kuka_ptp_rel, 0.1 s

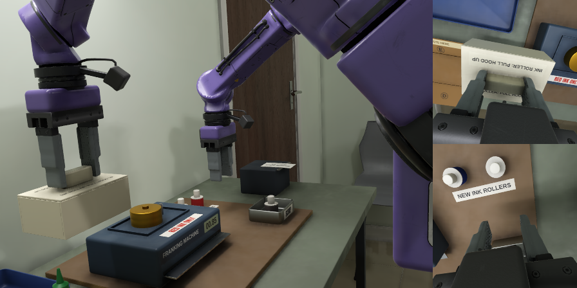R joints 131 13 2 78 5 -62 16, 586 -322 905, -1 0 -100, 0 -100 0, 45. L joints 141 12 29 83 -6 -80 53, 558 151 1024, 0 0 -100, 3 -100 0, 55. Torso joints 712. Base. Camera 77 563 1154, 50 -85 -17, -87 -49 -7

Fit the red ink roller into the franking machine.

R: PTP_REL {A1 -3.97, A2 -0.45, A3 0.91, A4 -6.98, A5 1.54, A6 -3.73, A7 0.80}
L: PTP_REL {A1 0.07, A2 0.02, A3 0.00, A4 0.09, A5 -0.02, A6 0.03, A7 0.02}
L: GRIP(45.0)
